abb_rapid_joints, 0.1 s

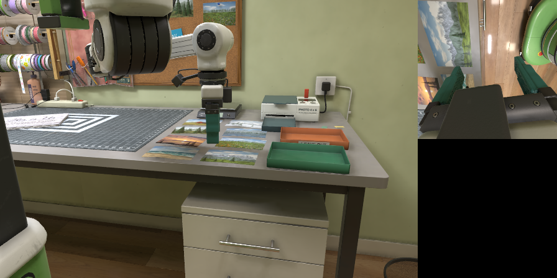R joints -45 83 87 142 -88 -97 -18, 551 -87 848, 0 0 -100, -98 -18 0, 94. Torso joints 271. Camera -177 -257 1060, 93 23 -29, 24 -97 -2
MoveAbsJ [-45.0,83.2,86.6,142.2,-88.4,-97.3,-17.5], vmax, fine, tool0;
g_MoveTo 94.0;
Set_torso [271.3];

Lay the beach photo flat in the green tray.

MoveAbsJ [-57.2,82.3,88.4,140.5,-86.3,-96.8,5.9], vmax, fine, tool0;
